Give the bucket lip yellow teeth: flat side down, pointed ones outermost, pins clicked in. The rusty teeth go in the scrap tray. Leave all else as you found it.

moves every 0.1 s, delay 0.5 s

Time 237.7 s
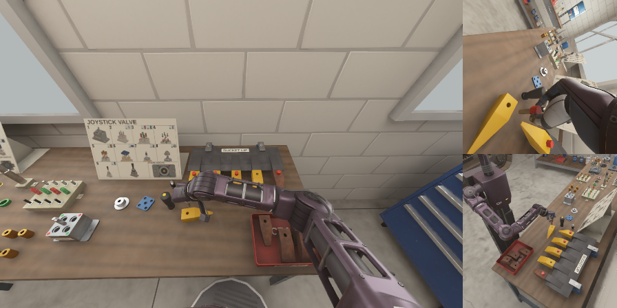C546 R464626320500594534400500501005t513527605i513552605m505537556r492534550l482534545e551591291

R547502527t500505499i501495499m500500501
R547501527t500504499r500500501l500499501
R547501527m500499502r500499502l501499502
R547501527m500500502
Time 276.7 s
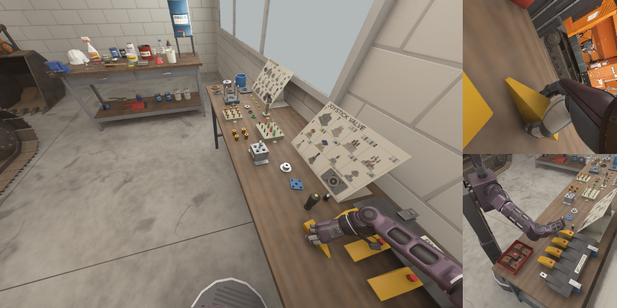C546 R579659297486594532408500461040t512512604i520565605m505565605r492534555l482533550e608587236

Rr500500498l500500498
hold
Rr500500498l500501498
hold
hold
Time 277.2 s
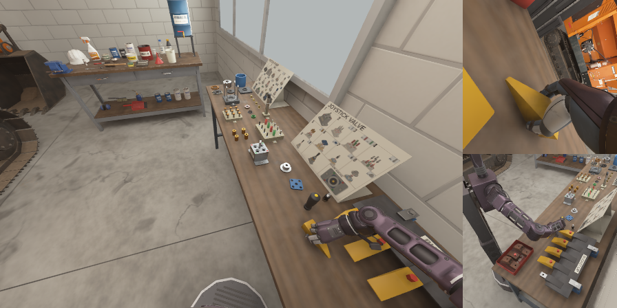C546 R579659297486594532408500461038t513514604i519564605m506564605r492533551l482533546e608587236

Rm499477492r500501499l500501499
R499500499
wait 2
R499485499r500501499
R499469499
R499452501
R499441499
R499436500500502500500
R500440502499504500500t502543482r499501499
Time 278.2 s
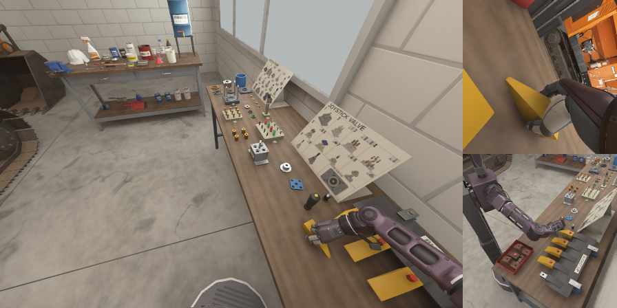C546 R579659296486594532408500461038t513514604i519564605m506564605r492534548l482535543e609587235

R502450506498508499500
R504462511497514499500
R506477514497517499500e502490501
R506491514497518500500e501494502
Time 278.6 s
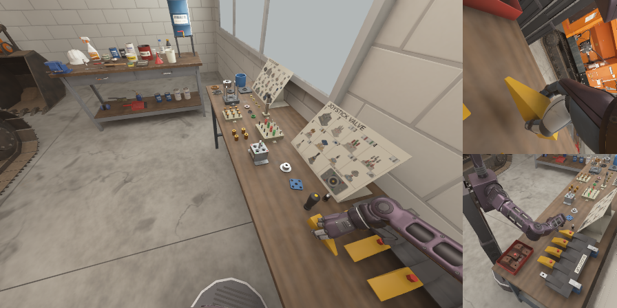C546 R579638296487594532408500462038t515514604i519564605m506563605r492535547l482535543e613576231

R506498514497519500500
R506499514497519500500
R506499513497519499500
R505500513497518500500
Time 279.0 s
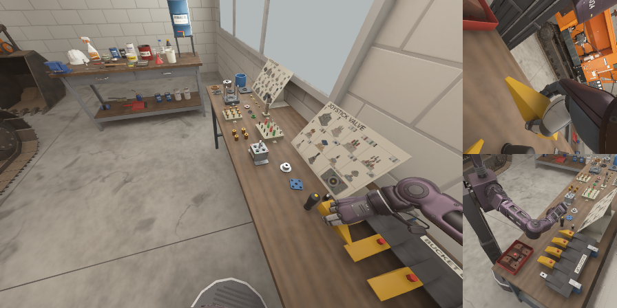C546 R581621299492595531403500474038t514514605i519564605m506563605r491536547l482535543e615571230

R505500511497516500500
R504499509498513500500
R501497504499507500500
Rt501543481i499477493
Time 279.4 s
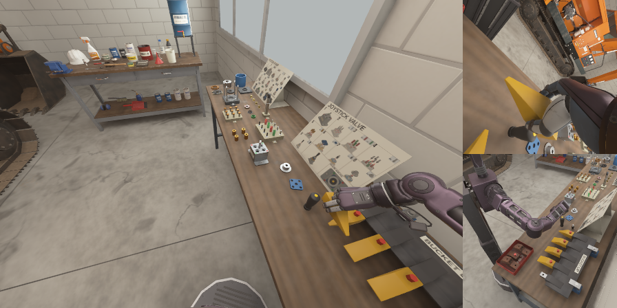C546 R584620305500596527400500501038t514514605i519564605m506563605r491536547l482535543e615570231

R498497499
R498497499
hold
Rt506542482m498476490
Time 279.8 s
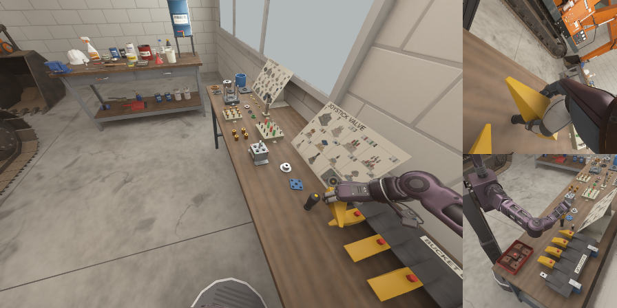C546 R587621310506597522403500525038t514514605i519564605m506564605r491536547l482535543e614571232

hold
R498496498t508542482i496479494
hold
hold
